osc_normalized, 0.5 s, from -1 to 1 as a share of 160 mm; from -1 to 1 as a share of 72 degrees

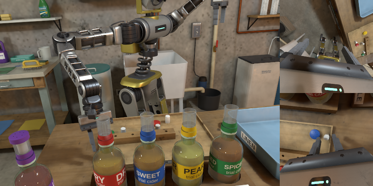R 221 -630 72, 25 -16 -95, -52 -86 0, 38. L 382 128 427, 0 0 -100, 0 -100 0, 110. Base. Camera 717 -1050 529, -55 74 -38, 82 57 -5

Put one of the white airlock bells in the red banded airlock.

[0.019, -0.001, -0.112, 0.005, 0.002, -0.005, 0.31, 0.000, 0.000, 0.000, 0.000, 0.000, 0.000, -1.00, 0.000, 0.000, 0.000]
